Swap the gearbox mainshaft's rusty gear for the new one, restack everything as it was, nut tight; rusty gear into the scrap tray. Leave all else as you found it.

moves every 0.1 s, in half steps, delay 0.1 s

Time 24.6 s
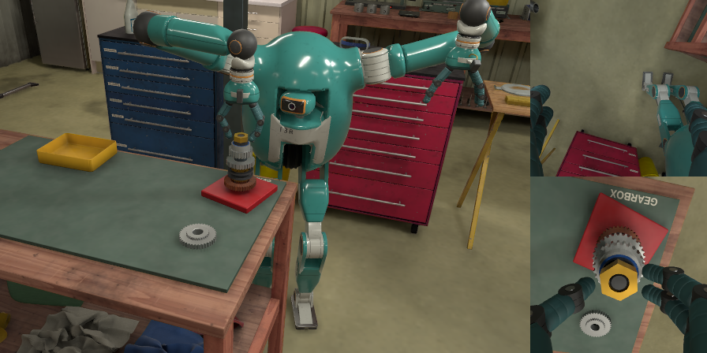C528 R491626539500600500600500494044t500469645i512530647m488530647e428569578 L639605567500600500400500499126t500575645i512426647m488426647e672576627

R500502502i500488500m500488500
R501502502t500512500i500487500m500487500
Rt500503499i500496499m500497499
R500504502t500511495i500491496m500492496
R500506502502496500500t500519492i500486494m500486494
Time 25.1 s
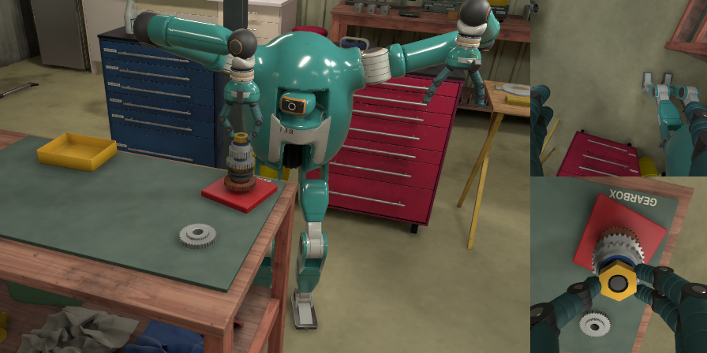C528 R491626539500600500600500494031t500475646i512523648m488523648e428569578 L639605567500600500400500499126t500575645i512426647m488426647e672576627

R500504502500478500500t500521491i500484494m500485494e504494501
R500502502500454500500t500521492i500483495m500484495
R500500502500422500500i500483494
R500500498500396500500i500485495
R503500495498386500500i500489497m500484495
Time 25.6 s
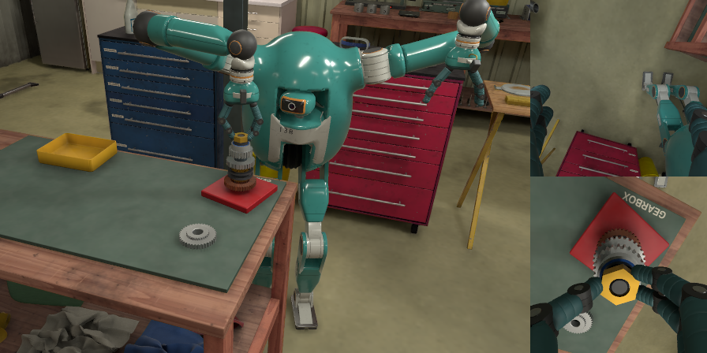C528 R490626540500600501593500536026t500477645i512519646m488522646e427570577 L639605567500600500400500499126t500575645i512426647m488426647e672576627

R505500497498382500500
R505500497500382500500e499512494
R507500497500382500500
R506500499500382500500
R506500501500384498500e499510496
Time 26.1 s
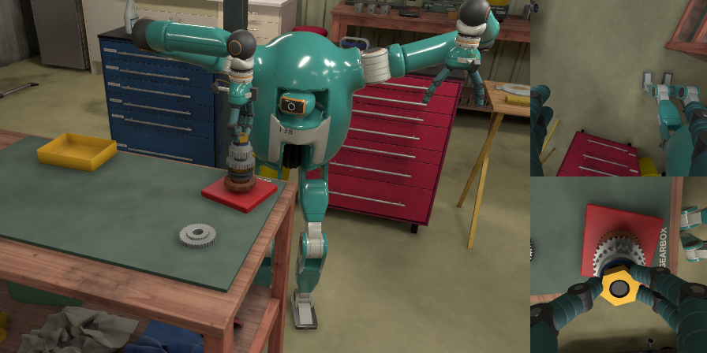C528 R490626539499600500512500599026t500477645i512518646m488522646e427574576 L639605567500600500400500499126t500575645i512426647m488426647e672576627

R508500502500384498500
R507500504500384500500
R505500505500382500500
R505500505500384500500e499512496
R504500507500384500500
